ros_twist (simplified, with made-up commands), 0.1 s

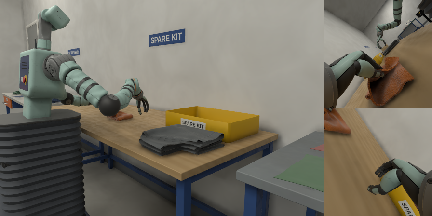R 490 -244 107, 13 5 -99, 92 37 14, 37, tips 13 14 104, 17 64 105, 3 64 105. L 523 156 44, 2 -65 -76, -2 76 -65, 0, tips 11 -33 106, 16 -45 106, 3 -43 106. Base. Camera -288 -1369 349, 63 76 -16, 77 -63 0

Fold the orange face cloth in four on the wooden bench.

right_twist: {linear: {x: 0.000, y: 0.000, z: 0.000}, angular: {x: 0.00, y: 0.00, z: 0.00}}
right_gripper: {position: 0.037}
right_thumb: {thumb_x: 0.000, thumb_y: 0.000, thumb_z: 0.000}
right_index: {index_x: 0.000, index_y: 0.000, index_z: 0.000}
right_middle: {middle_x: 0.000, middle_y: 0.000, middle_z: 0.000}
left_twist: {linear: {x: -0.003, y: 0.018, z: -0.002}, angular: {x: -0.01, y: 0.00, z: -0.25}}
left_gripper: {position: 0.001}
left_thumb: {thumb_x: 0.000, thumb_y: 0.000, thumb_z: 0.000}
left_index: {index_x: 0.000, index_y: 0.000, index_z: 0.000}
left_middle: {middle_x: 0.000, middle_y: 0.000, middle_z: 0.000}
cmd_vel: {linear: {x: 0.000, y: 0.000}, angular: {z: 0.00}}
